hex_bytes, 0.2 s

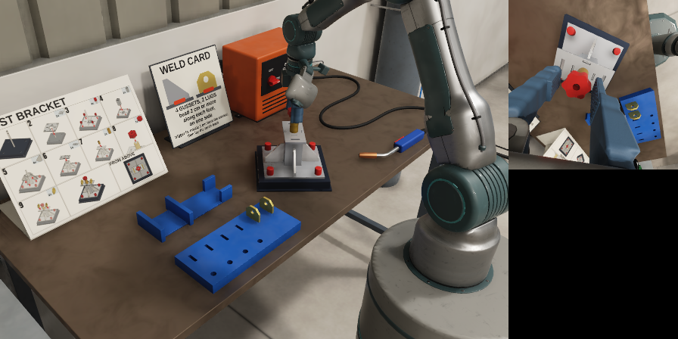R 123 628 1210, 0 100 2, 11 2 -99, 52. Base. Camera 1640, 1 55 83, 100 -1 0

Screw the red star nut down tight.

8827EB7F77FB7E82896D3800800800
